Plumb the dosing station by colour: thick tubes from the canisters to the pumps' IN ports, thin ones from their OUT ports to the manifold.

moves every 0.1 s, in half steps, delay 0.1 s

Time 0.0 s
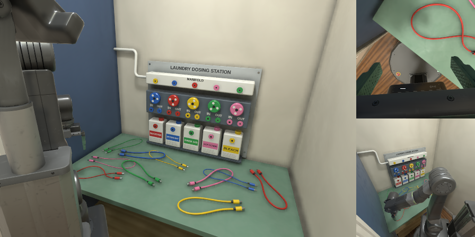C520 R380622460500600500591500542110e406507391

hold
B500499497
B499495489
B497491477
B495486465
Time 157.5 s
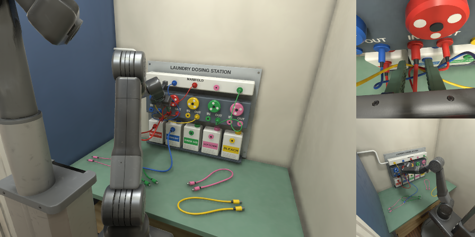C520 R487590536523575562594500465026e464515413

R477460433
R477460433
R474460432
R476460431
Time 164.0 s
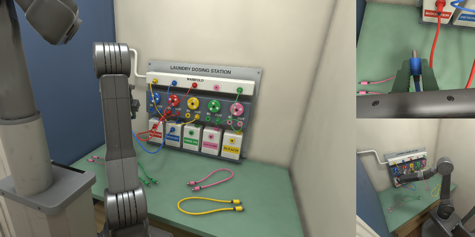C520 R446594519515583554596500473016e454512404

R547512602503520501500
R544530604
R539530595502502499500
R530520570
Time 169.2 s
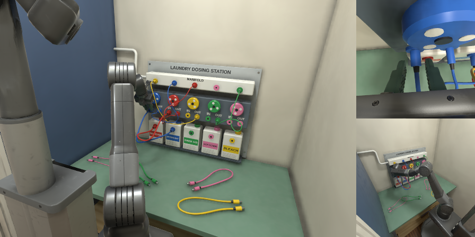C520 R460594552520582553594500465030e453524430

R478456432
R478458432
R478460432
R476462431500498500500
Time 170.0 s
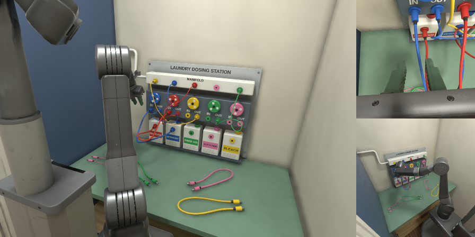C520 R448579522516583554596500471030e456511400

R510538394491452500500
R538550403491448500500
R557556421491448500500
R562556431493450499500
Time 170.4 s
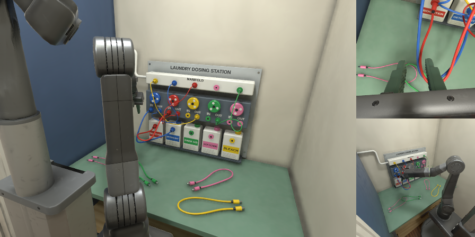C520 R452588500497586551600500506030e464507383

R565554439493452499500
R564552442492452498500
R564552442494450497500
R566554441495448496500
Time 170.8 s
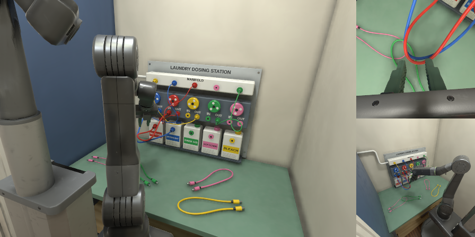C520 R466600487480588542591500542030e466507379

R567556440498446497500
R571558438498444497500
R573560434499440498500
R577564432500438500500
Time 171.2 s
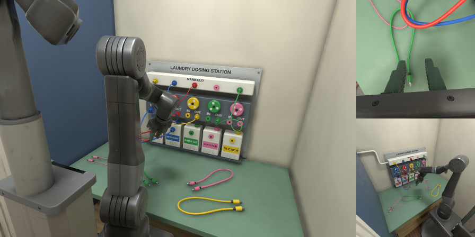C520 R481613473467589530567500575030e470508386

R580566430501438502500
R581566428501436502500
R581568428500436504500
R581568428500436504500
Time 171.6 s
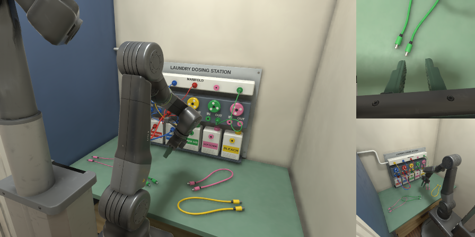C520 R498627458454588512526500597030e483512401

R584568428500438504500
R584570428498438505500
R588572435497436506500
R588570453497440506500
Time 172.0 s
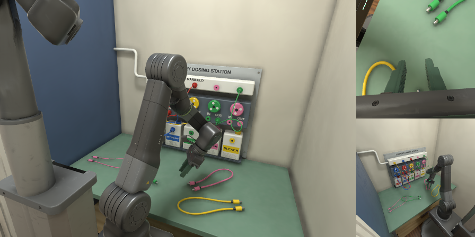C520 R516642442448585490480500598030e501522415

R578556505497456504500
R564538554498474501500
R542520564499488498500
R523510549
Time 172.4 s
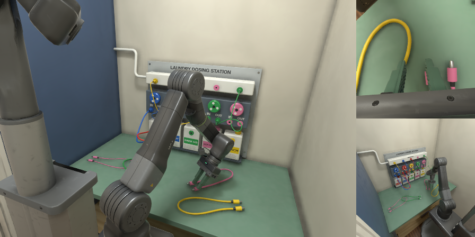C520 R532653446450583474454499589030e512534428

R507502526
R500500509
hold
hold
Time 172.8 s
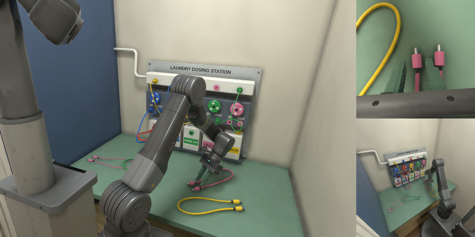C520 R534654451451583474453500588030e513536429

hold
hold
R497498499
R496498500
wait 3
R494510497499498503500
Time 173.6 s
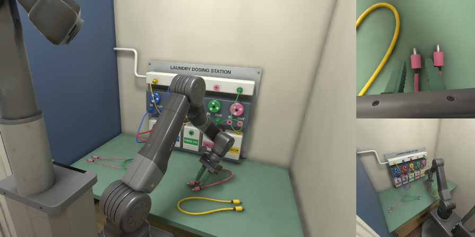C520 R534654451451583474453500588030e513535429

R488520495498498505500
R487530493497500504500
R489534492
R491528496
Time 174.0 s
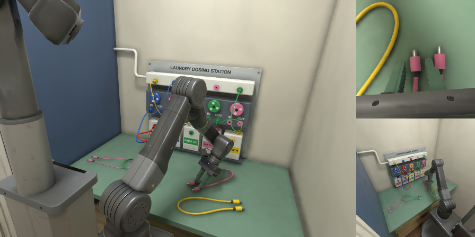C520 R532659450449581473453500588030e515539433

R494518497500500500470
hold
hold
hold
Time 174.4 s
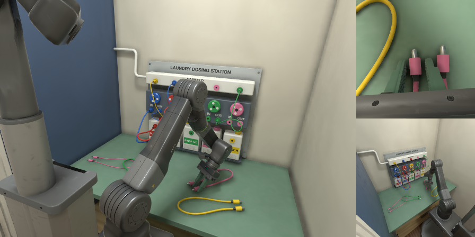C520 R531662450449581473453500588030e515540434

hold
hold
hold
hold
R497476499
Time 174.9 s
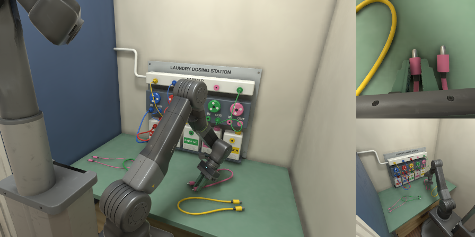C520 R531662450449581473453500588016e515540434

R497454495
R489456472
R480470447
R476466436500508500500
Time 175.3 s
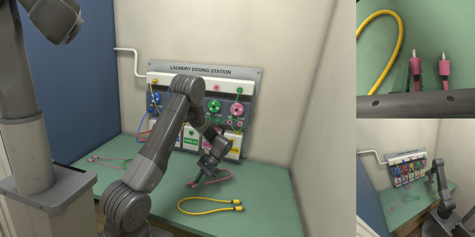C520 R529654444449581473453500588016e512533427

R478448439500516500500
R487418468500528500500
R499390498499540498500
R508378518501546497500
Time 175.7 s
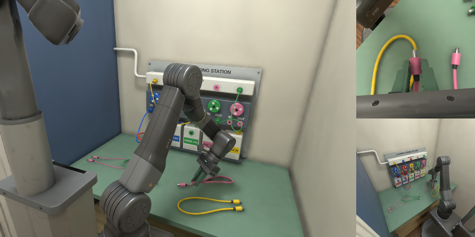C520 R527638437445582484472500596016e504522412

R510378526501546497500
R513378532501548497500
R514378533501548497500
R516380532499546498500
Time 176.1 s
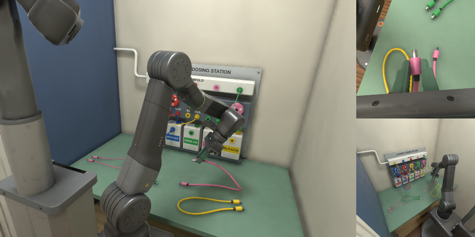C520 R530611443445584504508500600016e494514398

R516380532499546498500
R514380533501548497500
R514380533501550497500
R517380534499550498500
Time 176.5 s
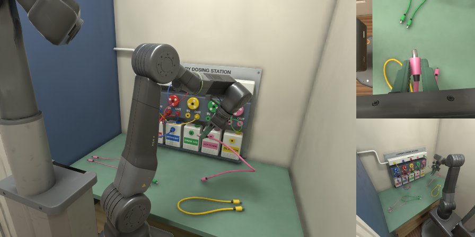C520 R533585451452585523543500590016e485510389

R518382536499550498500
R516384537500556500500
R516398537500562500500
R510464535500566500500
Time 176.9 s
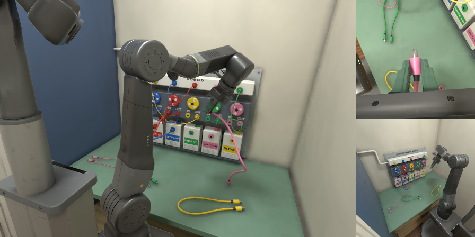C520 R538560459466585540576500565016e479508384

R504538532500570500500
R497592524500564500500
R495616516502556499500
R494626515502550499500
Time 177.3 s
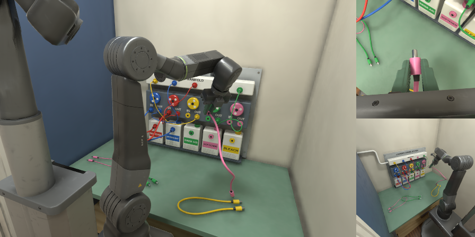C520 R538575465487584552597501523016e472507379

R495626512499546498500
R496626514499546498500
R496626518502544499500
R501624527502542499500
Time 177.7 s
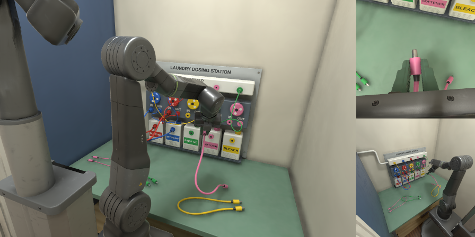C520 R537602468506584554599500488016e474508382

R505616538502540499500
R516592562502530499500
R527566586501518497500
R537542603500508500500
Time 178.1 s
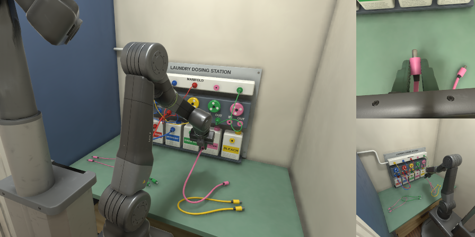C520 R541623482519583552594500466016e483512400

R539524611500502500500
R540514608
R537512600
R529510578
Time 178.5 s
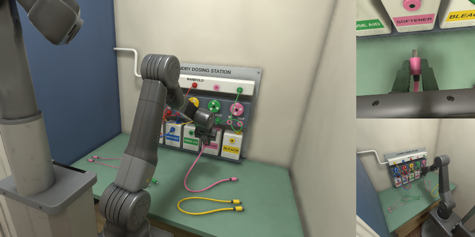C520 R550627505519583552594500465016e491521419

R516506550
R508500523
hold
hold
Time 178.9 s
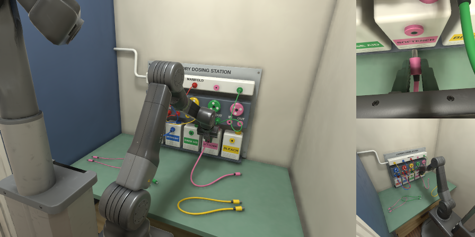C520 R553628513519583552594500465016e493524424

hold
R502498508
R508496518
R510496522
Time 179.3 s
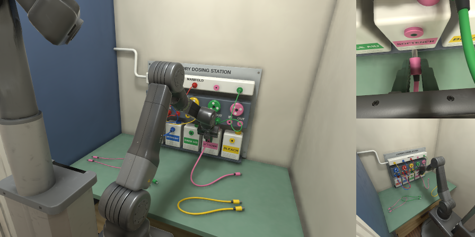C520 R554628515519583552594500465016e494525426

R509496520
R505496518
R504496516
R504498511
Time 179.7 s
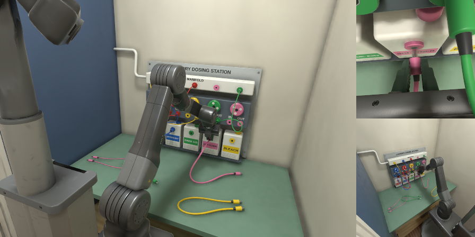C520 R555627519519583552594500465016e495527428

R503498510
R503498505
hold
hold
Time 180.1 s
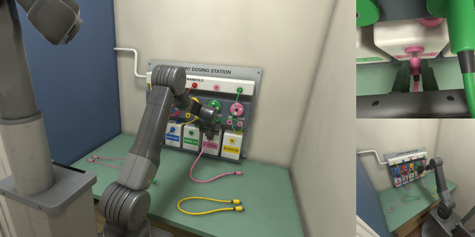C520 R556627520519583552594500465016e496528429

hold
R504498511502500499500
R507500521503500498500
R511500528
R512500534505500497500
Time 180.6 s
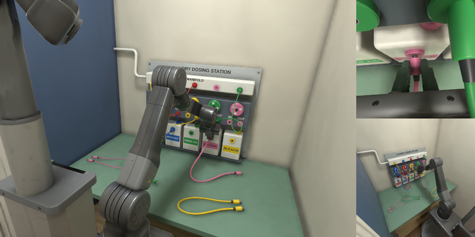C520 R556628521519583552594500465016e496529431

R512500534
R508500523
R505498509503500498500
R500498496502500499500
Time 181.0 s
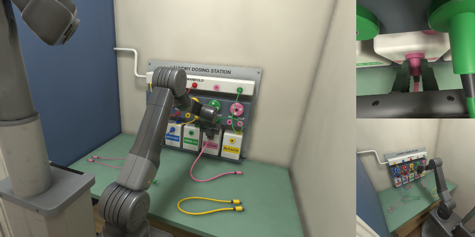C520 R557627522519583552594500465016e496529431

R497498490
R496498489500500500514
hold
hold
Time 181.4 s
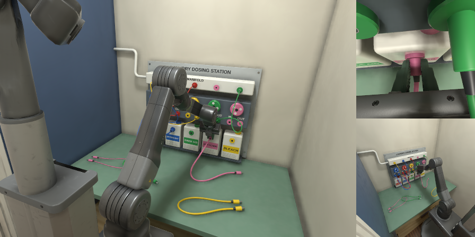C520 R557627522519583552594500465016e496528430

hold
hold
hold
hold
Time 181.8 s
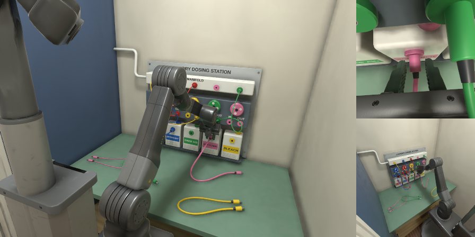C520 R556627521519583552594500465030e496528430

hold
hold
hold
hold
R492480482
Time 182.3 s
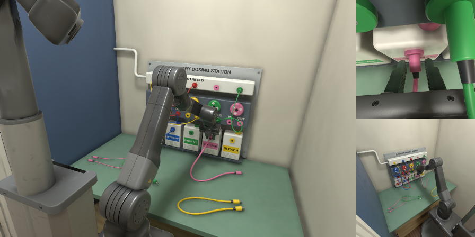C520 R556627521519583552594500465030e496528430

R484464463499500498503
R477462442
R474472432500500500500
R473482426
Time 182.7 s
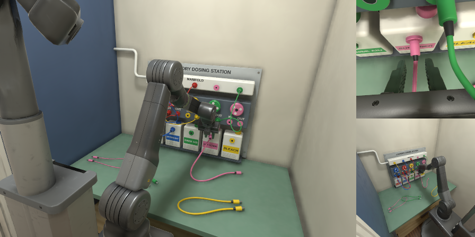C520 R552621510520583552594500465030e491521420

R471488422
R470490421
R470490421
R471488422
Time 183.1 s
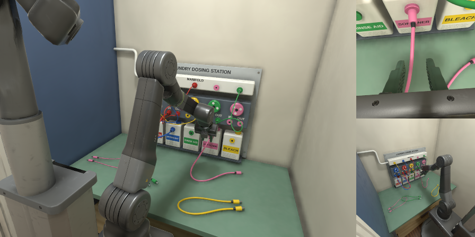C520 R546618493520583552594500465033e485514406

R471488422
R474492421500504500500
R480496419498512501500
R498506419498528501500
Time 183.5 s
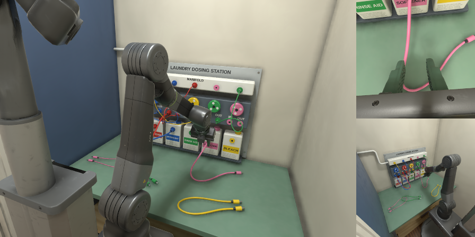C520 R540617476522583551592500461033e478510393

R514516419497544502500
R526522424497550502500
R533524431497550499500
R537526434498550501500
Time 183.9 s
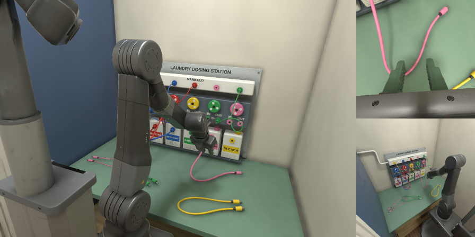C520 R546621459537584539573500432033e477509389

R538528433498552501500
R542530431500552500500
R542532431502552499500
R543534428501552497500
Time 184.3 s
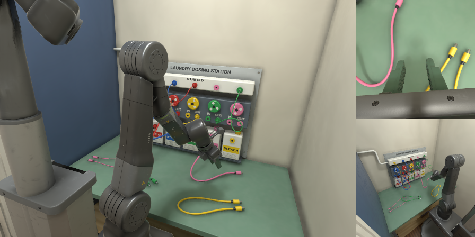C520 R554628444548585522542500409033e482510392

R543538426502552495500
R546546422501552493500
R547554424501550490500
R547566433501542490500
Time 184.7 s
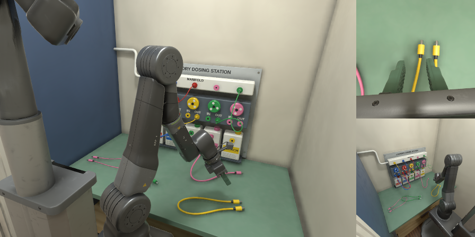C520 R564638428557582502505499400033e494513396

R542574444500534491500
R531566469500520496500
R517548490
R506524499
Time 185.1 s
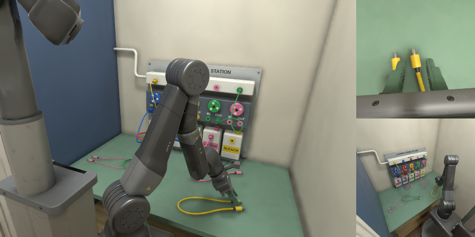C520 R571653420559580492488499401033e512521401

R500506500
hold
hold
R504510500501500497500
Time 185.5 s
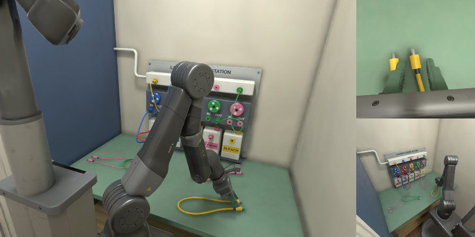C520 R572654420559580493489499401033e513522402

R512520500503500496500
R513530499
R510534497501502497500
R506528499
